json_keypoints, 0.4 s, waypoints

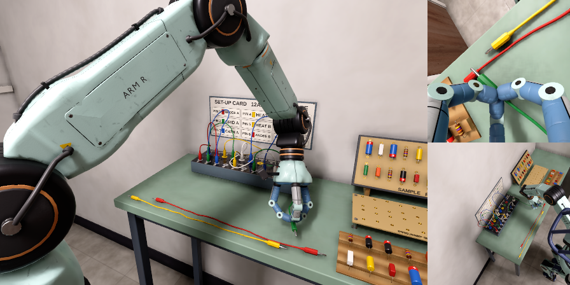R 431 -165 38, -39 -26 -88, 73 50 -47, 1, tips 0 -9 130, 8 1 134, -7 1 133. Base. Camera -65 -344 428, 71 61 -34, 64 -76 -3
{"arm": {"points": [477.4, -133.8, 143.6, 423.2, -170.1, 42.4, 438.2, -159.8, 32.7], "thumb": [0.0, -9.2, 130.4], "index": [8.0, 1.4, 133.5], "middle": [-7.4, 1.4, 133.3]}, "base": [0.0, 0.0, 0.000]}

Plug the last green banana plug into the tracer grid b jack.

{"arm": {"points": [476.7, -113.8, 205.8, 439.6, -137.0, 93.6, 454.9, -125.3, 88.0], "thumb": [0.0, -2.8, 126.2], "index": [-9.0, -4.5, 120.5], "middle": [9.6, -5.6, 120.4]}, "base": [0.1, 0.0, 0.000]}
